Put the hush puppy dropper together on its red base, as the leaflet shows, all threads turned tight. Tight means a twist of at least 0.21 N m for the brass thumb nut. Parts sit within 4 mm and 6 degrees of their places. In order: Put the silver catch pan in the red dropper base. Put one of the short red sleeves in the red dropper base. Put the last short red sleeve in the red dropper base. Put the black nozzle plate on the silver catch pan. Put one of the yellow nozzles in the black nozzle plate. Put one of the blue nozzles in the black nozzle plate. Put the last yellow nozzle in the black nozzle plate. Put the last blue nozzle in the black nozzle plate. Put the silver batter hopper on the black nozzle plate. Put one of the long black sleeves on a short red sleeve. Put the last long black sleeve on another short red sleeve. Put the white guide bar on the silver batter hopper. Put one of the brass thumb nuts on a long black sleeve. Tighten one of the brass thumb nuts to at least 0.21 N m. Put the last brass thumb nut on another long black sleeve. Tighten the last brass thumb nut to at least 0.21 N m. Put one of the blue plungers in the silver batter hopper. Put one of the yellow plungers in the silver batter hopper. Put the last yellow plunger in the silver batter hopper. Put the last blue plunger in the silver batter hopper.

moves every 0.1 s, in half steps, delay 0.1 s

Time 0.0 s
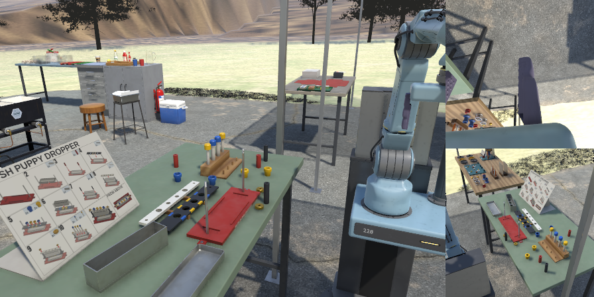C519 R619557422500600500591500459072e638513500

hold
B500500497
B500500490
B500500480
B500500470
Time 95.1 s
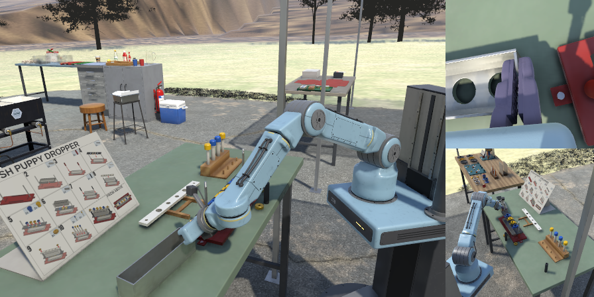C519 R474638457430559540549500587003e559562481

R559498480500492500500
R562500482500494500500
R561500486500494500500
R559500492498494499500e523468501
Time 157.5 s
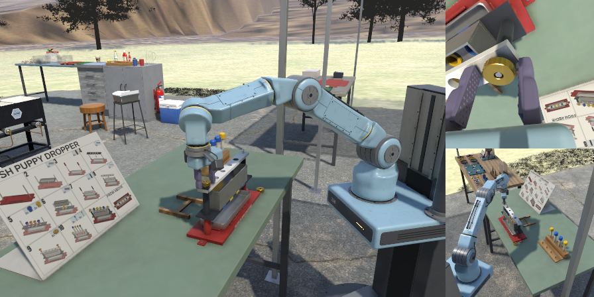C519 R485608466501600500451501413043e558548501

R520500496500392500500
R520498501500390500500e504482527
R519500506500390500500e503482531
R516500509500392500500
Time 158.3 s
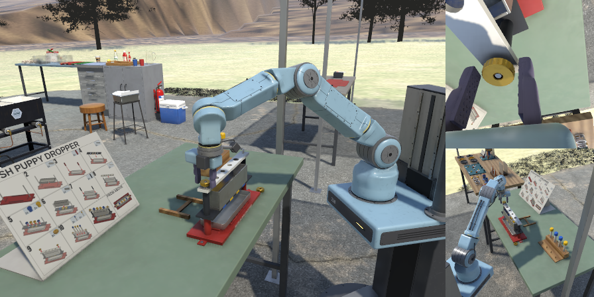C519 R492608469499600501591501459043e559541512

R501502517500398500500
R497500519498400499500
R496500517498402499500
R491500516500402500500e484512534
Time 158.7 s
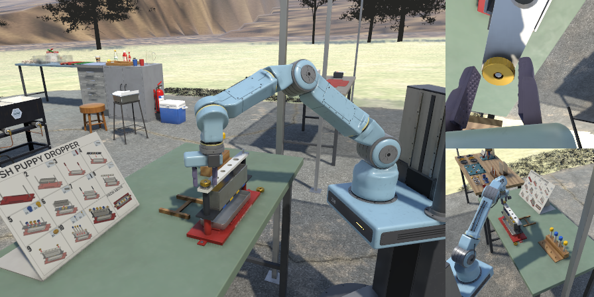C519 R492608473499600501594501534043e558541519

R491500513500406500500e483516533
R490500512500422500500e488512521
R492500506500444500500e491510511
R496500502
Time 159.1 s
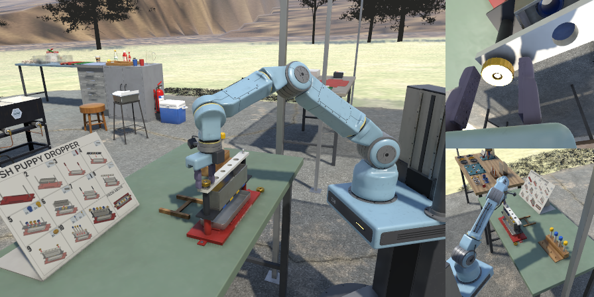C519 R490608475498600500555501584043e555544524

R500500500500496500500
hold
R500500500
R498502496500500500477
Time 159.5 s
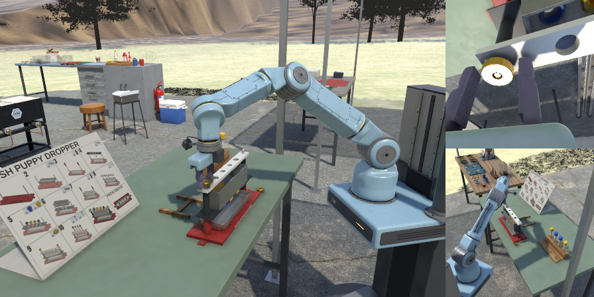C519 R490608475498600500550501587043e555544524

R495504490
R495504488500516500500
R499502492500542500500
R507502495500568500500e512488479
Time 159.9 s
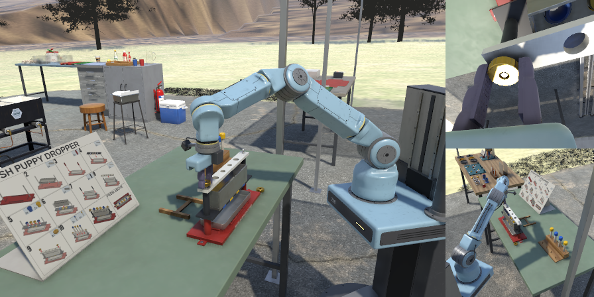C519 R489608473498600500558501582027e555545521

R506502492500588500500e516484472
R505502491500598500500
R503502490500602500490
R501502490500604500500
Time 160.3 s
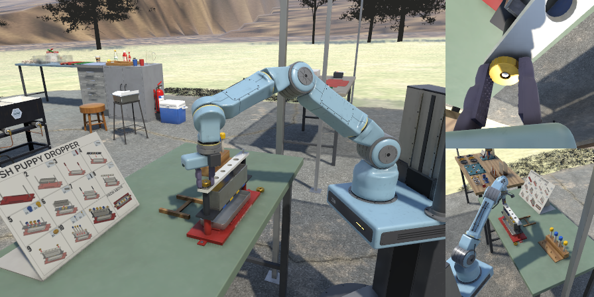C519 R491608472499600501596501529027e558542515

R499502489500604500500
R498502490500604500500
R495502490500608500500
R492502491500608500500
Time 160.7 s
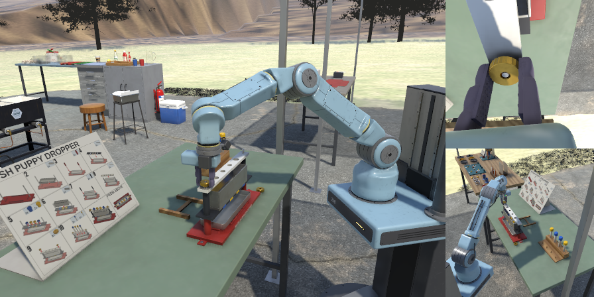C519 R490608469500600501588501452027e559542509

R491502492500610500500
R488502495500612500500
R488502498500610500500
R487502500500608500500
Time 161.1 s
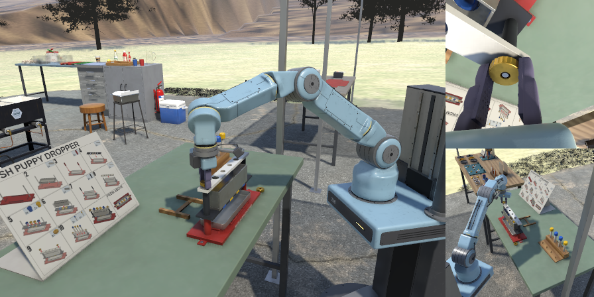C519 R488608467501600501523501403027e559545504

R487502502500610500500
R488502505500610500500
R489502507500608500500e498508490
R492502509500608500500e498504493
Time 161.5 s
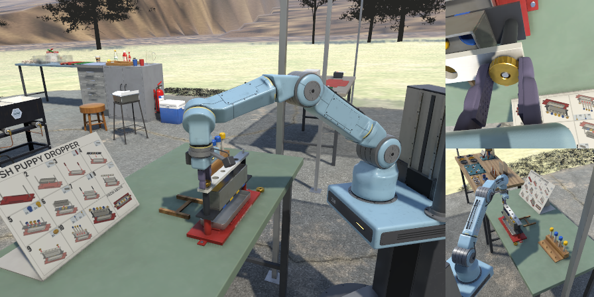C519 R486609468501600500452501412027e559546500

R494502510500610500500
R495502512500610500500
R498502512500608500500
R500502513500610500500
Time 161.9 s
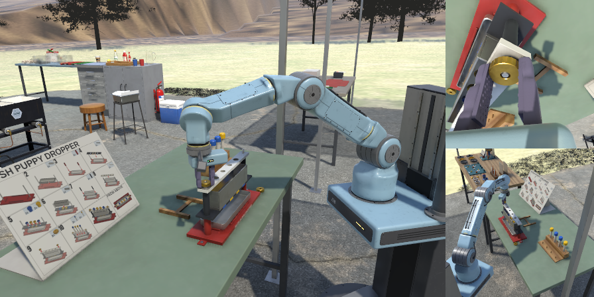C519 R484609470501600499401501486027e560547497

R502502513500608500500
R505502512500610500500
R508502509500608500500
R509502508500606500500
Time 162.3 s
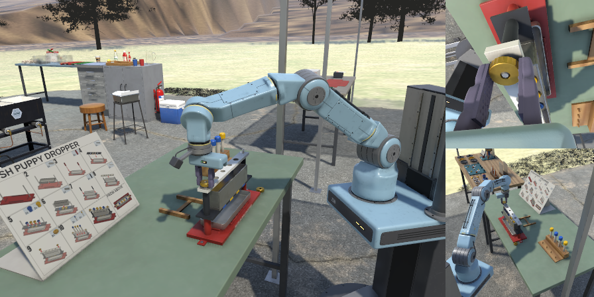C519 R485609473500600498423501564027e563545493

R509502505500588500500
R507502504500568500500
R504500501500538500500
hold
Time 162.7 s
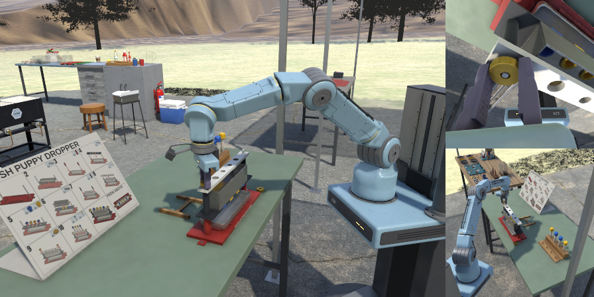C519 R486609474499600499472501596027e566545490

hold
R499500502500500500516
R499498507
R497498513500494500500
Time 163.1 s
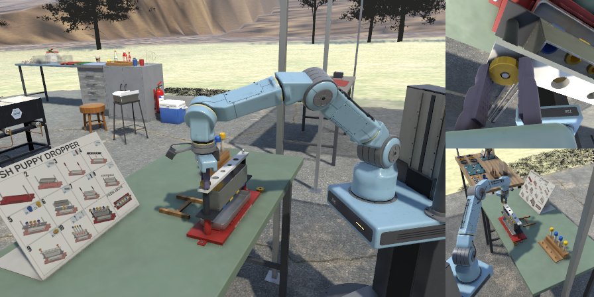C519 R486609474499600499475501597029e566544490

R492498509500470500500
R488498498500442500500
R487500491501416498500
R486500488500400500500
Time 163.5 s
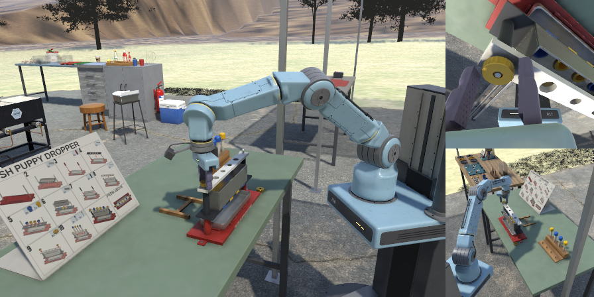C519 R485608475499600498446501584043e563546493

R488502487500394500500
R491500482500390500500
R494500479500390500500
R498500480500390500500
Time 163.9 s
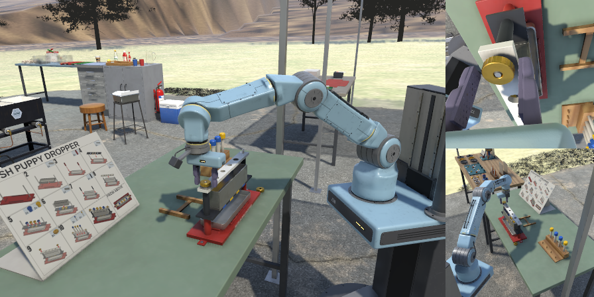C519 R482608472500600499402500519043e559548496

R503500481501392498500
R507502482501392498500
R511502483500390500500
R514500486500392500500
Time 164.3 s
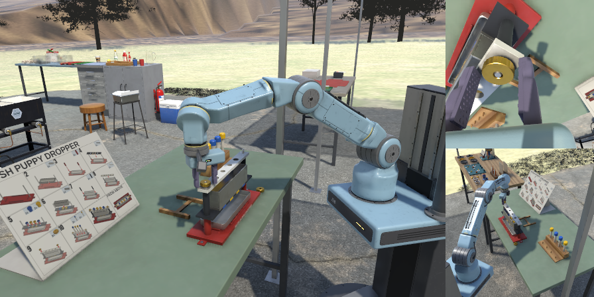C519 R483608468501600500420501440043e558549498

R516498490500392500500
R516500493500392500500e502486523
R520500498500390500500
R520500501501390498500
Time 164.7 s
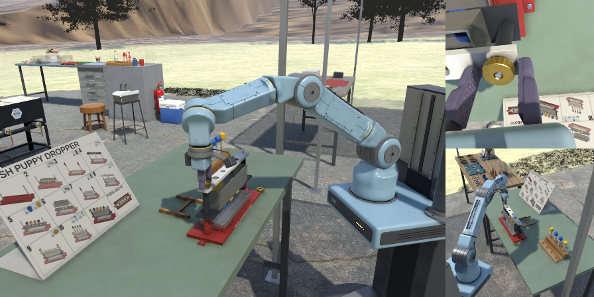C519 R487608466501600501490501401043e559546502

R519500503501392498500
R518500507500390500500
R515500513498390499500
R513498516498392499500
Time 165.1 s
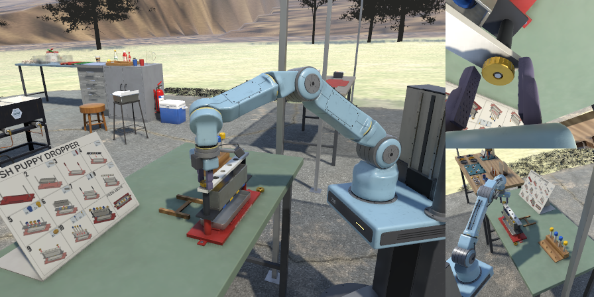C519 R491608467500600502567501425043e560542508

R509500518500392500500
R506500518500396500500
R503500518500396500500
R497500519500396500500
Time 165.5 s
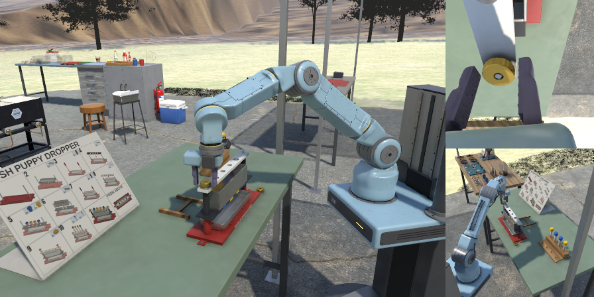C519 R493608470499600501600501497043e559540515

R496500517500398500500
R491502516498400499500e484510534
R488500514498410499500e482516534
R488500511500424500500e485514524
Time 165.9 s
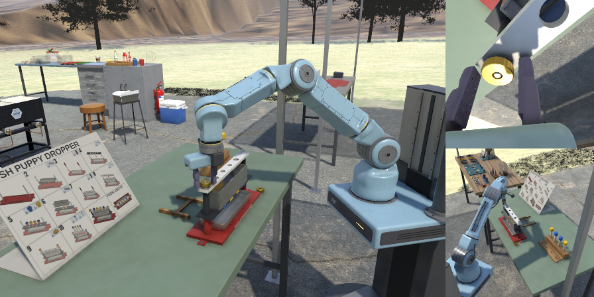C519 R491608474499600500574501567043e556542521

R493500505500448500500
R496500502500476500500
hold
R501500498
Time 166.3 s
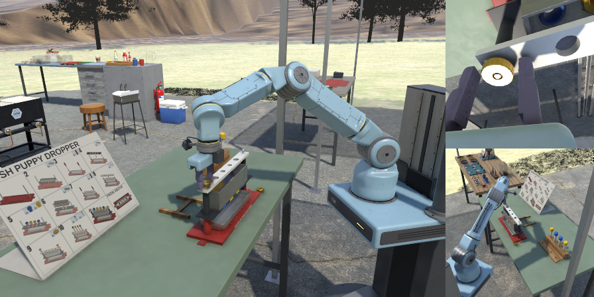C519 R490608475499600500549501587043e555543523

R503500500500502500477
R498502496
R495502490
R498504490500518500500
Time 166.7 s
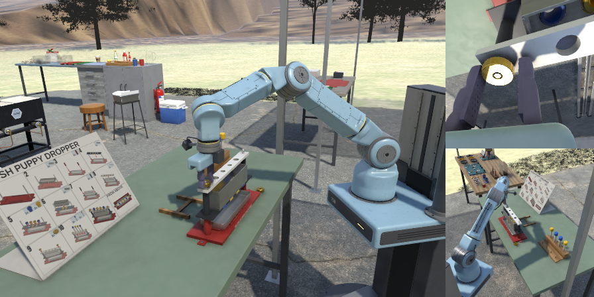C519 R489608474498600500550501587030e555544522

R505504497500546500500
R507504495501572498500
R506504492501588498500
R505504491500600500490
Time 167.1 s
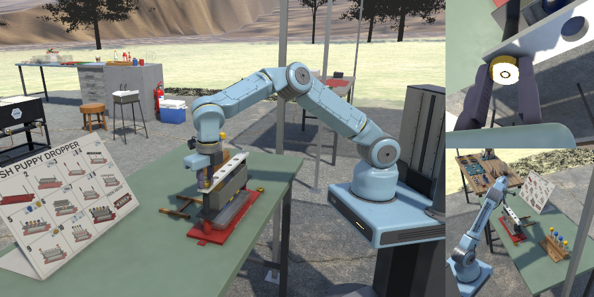C519 R490608473498600500580501560027e556543518

R503504490500602500500
R502504488500604500500
R499504489500606500500
R498504490500608500500e501506477
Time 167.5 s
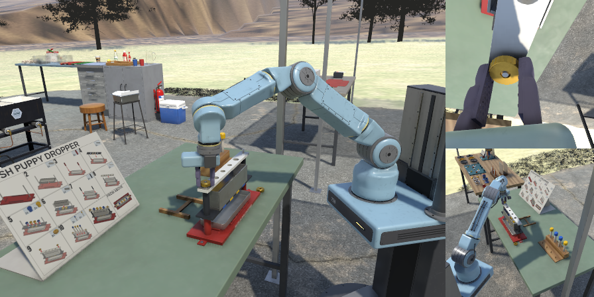C519 R491608470499600501599501489027e558542513

R495504490500610500500e500508479
R494504492500610500500
R491504492501612498500
R490504497501612498500
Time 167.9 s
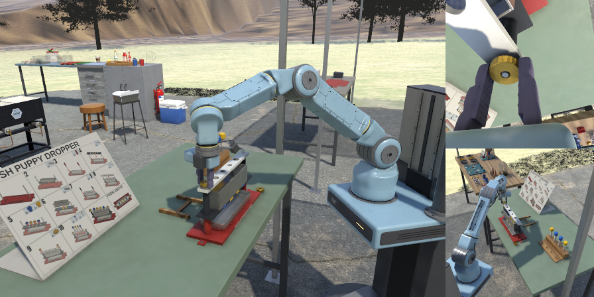C519 R489608468500600501560501420027e558544508

R488504498500612500500
R489504501500612500500
R489504504500610500500
R489504507500612500500
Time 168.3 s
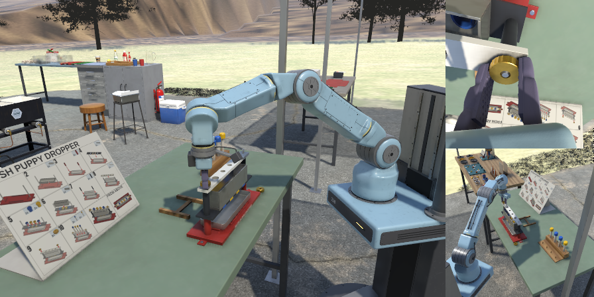C519 R487608467501600500481501402027e558546503

R491504508500612500500
R492504509500612500500
R494504510500610500500
R497504513500612500500e504498493
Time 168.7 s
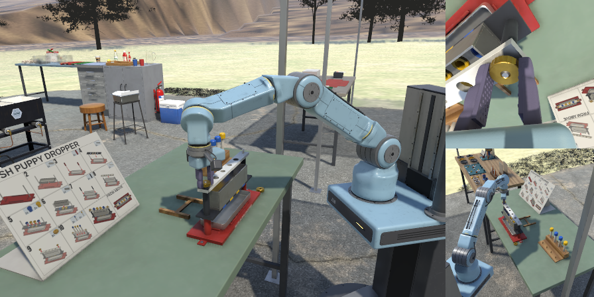C519 R484609469501600499415501448027e559547499

R500504513500612500500e505496494
R501504514500612500500e509494489
R504504514500610500500
R507504511500612500500
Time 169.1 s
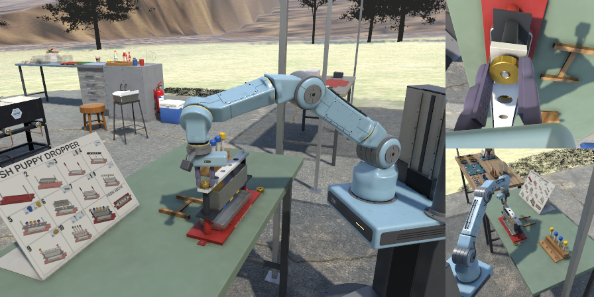C519 R484609472500600499404501527027e561546497

R509504511500612500500
R511504509500606500500
R510504506500590500500
R507504504500566500500
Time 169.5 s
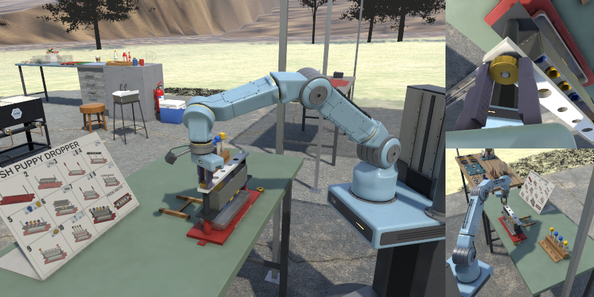C519 R486609474499600498452501588027e564544493

R504504501500536500500
R503504500500512500500
hold
hold
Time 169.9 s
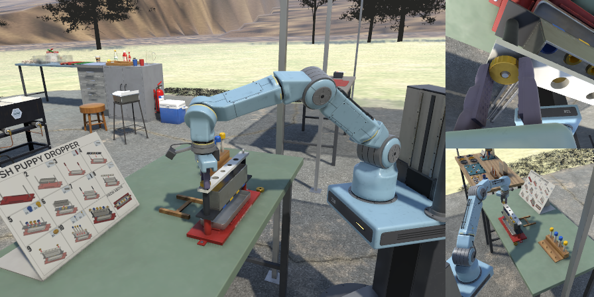C519 R486609474499600499474501597027e565544492

R499500507500500500516
R497498513500496500500
R492498512500472500500
R490500499500442500500
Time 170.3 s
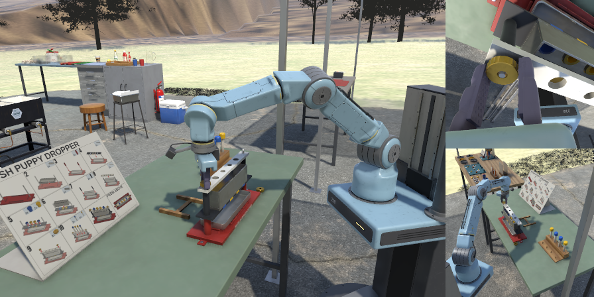C519 R486608476499600499470501596041e564544493

R487502491500416500500
R486500488500400500500
R489500485500392500500
R491500482500390500500
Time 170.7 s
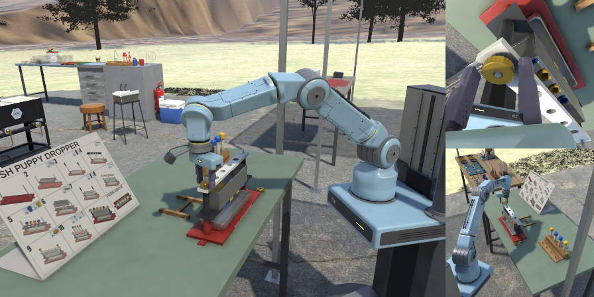C519 R483608474500600498418501557043e560547497

R496502480501392498500
R498502480501392498500
R502500479500390500500
R507500482500390500500
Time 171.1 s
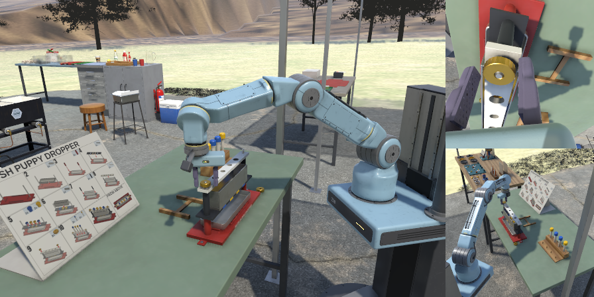C519 R482609469501600499403501477043e558549498

R510500485500392500500
R514500486498392499500
R516500490500390500500e499488517
R518500494500390500500e502486520
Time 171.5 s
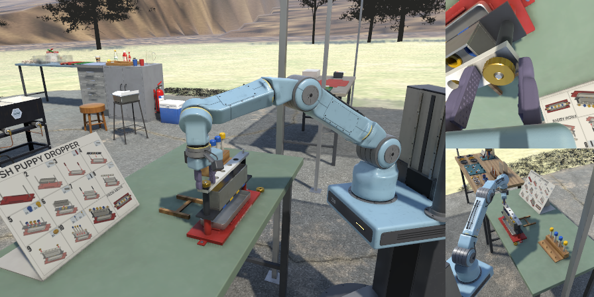C519 R485609466502600500451501413043e558548501

R520498496500392500500e504484520
R521500500500390500500
R519500506500392500500
R516500509500392500500
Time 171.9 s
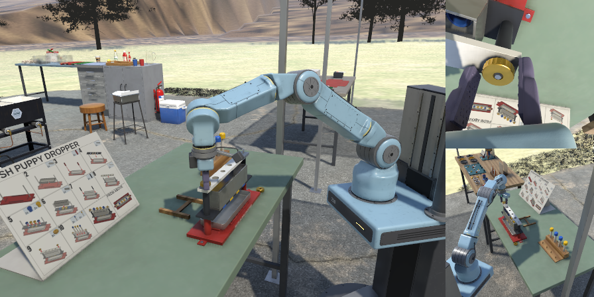C519 R489609466501600501531501405043e559544506

R514500512500392500500
R513500516500392500500
R509500518500394500500
R506500518500394500500
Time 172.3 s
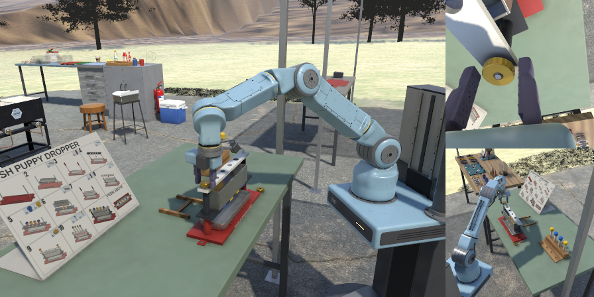C519 R492608469499600501591501458043e559541512

R501500517500398500500
R499500517500400500500
R496500517500400500500
R491502516500402500500e483512535
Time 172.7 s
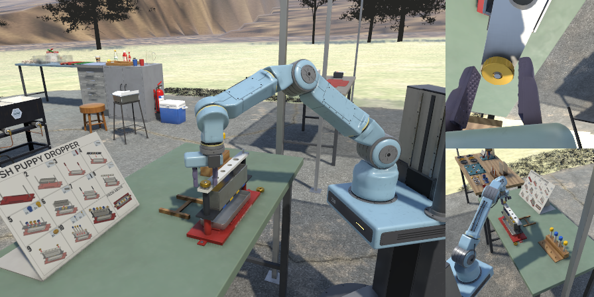C519 R492608472498600501594501534043e558541518

R490500515498408499500e482516534
R488500511498422499500e486516522
R493500505500446500500e491510511
R496500502500476500500
